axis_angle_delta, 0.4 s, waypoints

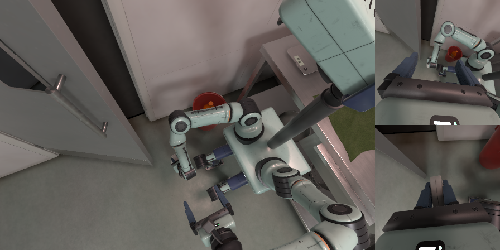R 295 -175 429, 11 -57 -81, -98 -20 0, 28. L 299 85 1013, -1 -79 -61, -99 -5 9, 94. Camera 366 63 1664, -17 -31 -93, -92 39 4

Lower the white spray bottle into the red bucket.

right position: -4.9 -5.6 4.5; rotation: -0.01 -0.01 -1.00 19.5; gripper: 0.0
left position: 0.0 0.0 0.0
